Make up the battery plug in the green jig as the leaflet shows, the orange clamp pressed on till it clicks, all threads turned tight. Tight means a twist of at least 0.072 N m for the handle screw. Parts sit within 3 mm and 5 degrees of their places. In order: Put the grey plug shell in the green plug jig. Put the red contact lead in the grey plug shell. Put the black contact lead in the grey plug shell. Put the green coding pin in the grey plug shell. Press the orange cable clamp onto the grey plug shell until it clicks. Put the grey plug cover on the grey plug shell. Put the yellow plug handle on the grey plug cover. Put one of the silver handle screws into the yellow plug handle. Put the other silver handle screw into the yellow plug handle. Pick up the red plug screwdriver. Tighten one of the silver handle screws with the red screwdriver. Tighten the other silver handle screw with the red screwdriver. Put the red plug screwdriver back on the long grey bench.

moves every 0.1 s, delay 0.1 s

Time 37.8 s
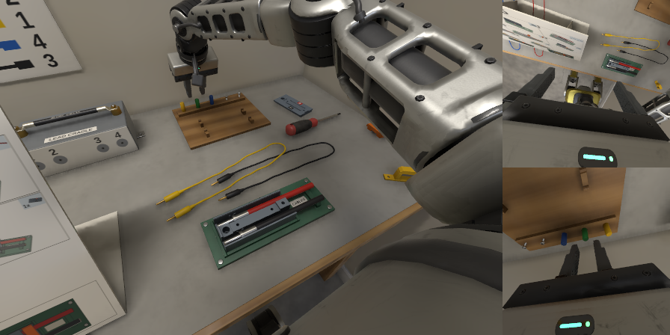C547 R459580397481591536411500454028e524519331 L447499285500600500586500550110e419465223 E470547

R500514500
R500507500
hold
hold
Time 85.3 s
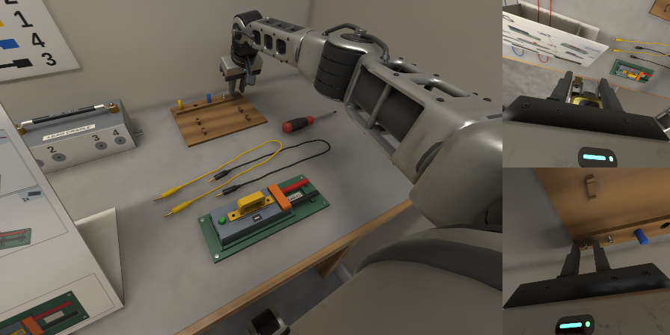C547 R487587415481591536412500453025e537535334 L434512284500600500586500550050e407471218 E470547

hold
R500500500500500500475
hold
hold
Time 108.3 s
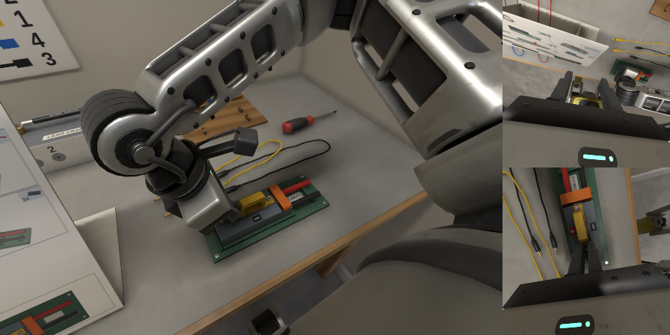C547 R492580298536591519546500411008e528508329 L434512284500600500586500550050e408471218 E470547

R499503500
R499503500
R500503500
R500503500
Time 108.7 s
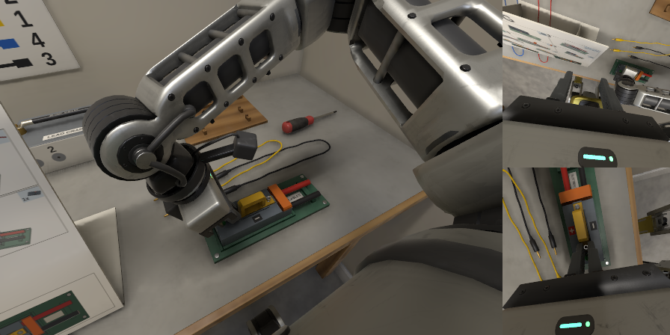C547 R492582298536591519546500411008e527508329 L434512284500600500586500550050e408471218 E470547

R500503500
R501503499
R501503499
R501504500
hold
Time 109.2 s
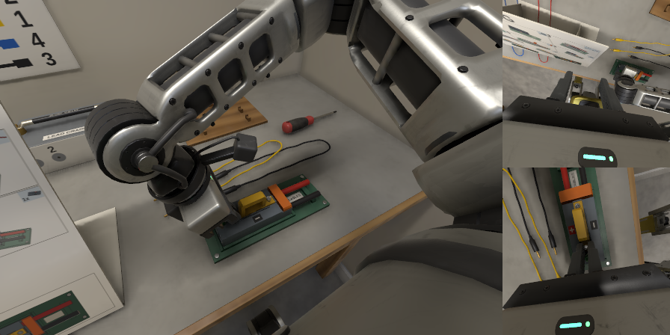C547 R492583299536591519546500411008e527509329 L434512284500600500586500550050e408471218 E470547

hold
hold
R501503500
R501503500500500499500
R500500500500500500500
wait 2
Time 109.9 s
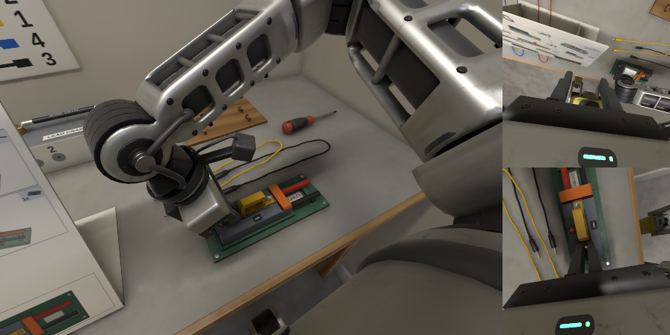C547 R492582299536591519546500411008e527509329 L434512284500600500586500550050e408471218 E470547

hold
hold
R500500500500500500512
hold
hold
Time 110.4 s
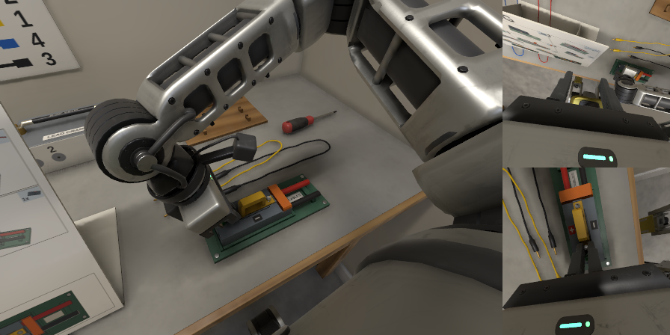C547 R492582299536591519546500411013e527509329 L434512284500600500586500550050e408471218 E470547

hold
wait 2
R500487500
R501474502500502500503 L502501500500500499500
R508471511500512501500 L511502501503500496500
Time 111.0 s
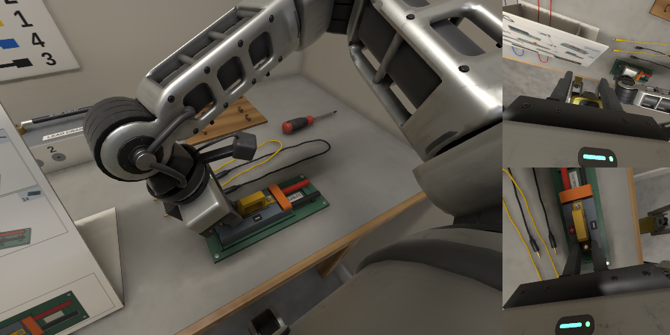C547 R492580298536591519546500411020e527508329 L434512284500600500586500550050e408471218 E470547

R515476520499524503503 L521503503506501491500
R520486527499533504500 L533505505508502485500
R521496531499537504503 L543507507510502481500e490507495
R521502533500538504500 L548507507511501479500e490507494
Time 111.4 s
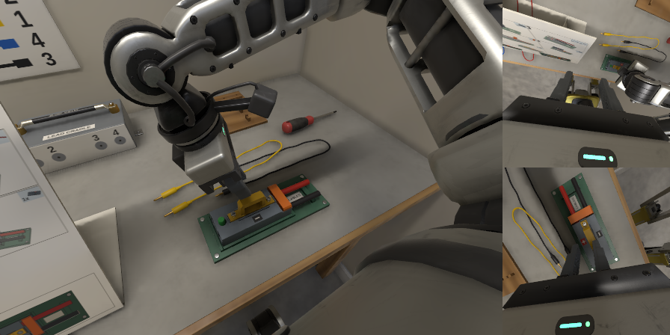C547 R497570306536593506516501401024e543505330 L443513285513599508586485548050e405473217 E470547

R521502533501539504500 L551506507512501478500e487510496
R521501534501539504500 L550506507512502477500e486512499
R521501535502539504505 L548505506512502478500
R521502535503539503500 L541503505510502481500
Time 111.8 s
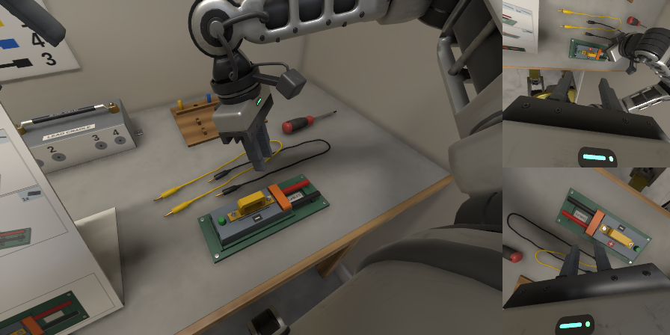C547 R507571321528595487458500409027e563509330 L464516288544587523577450541050e400476216 E470547

R521502535504539503500e532506490 L531502504508501485500
R521501537504540503500 L519502503505501491500
R521501538504540502505 L509501501502501496500
R522502538505540501500 L504500500501500498500
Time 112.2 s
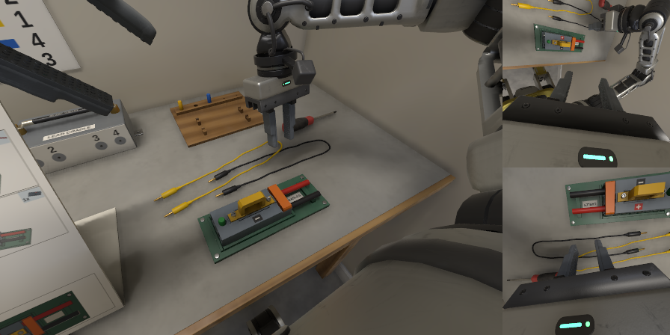C547 R516572336512597479414500449032e578512326 L478517290562572532564431532050e397480218 E470547

R522501539505541500503 L501500500
R522501539505541500500
R523501540505541499500e510503494
R524502540505541498500e506500496
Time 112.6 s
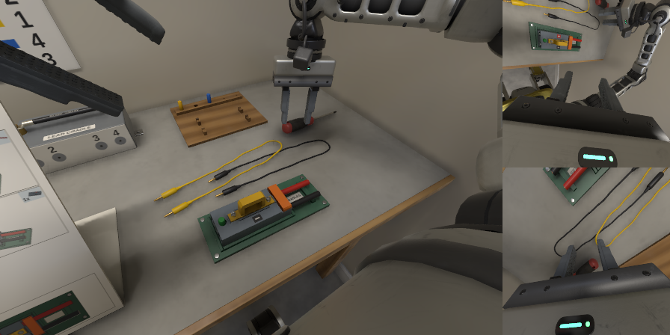C547 R526572353499598483400500509040e586516322 L479517289563571532563429532050e396480218 E470547

R523501541505541498505e502498498
R524502541505541497500e499501501
R523505538504539497500e496501503
R517516528503529497500
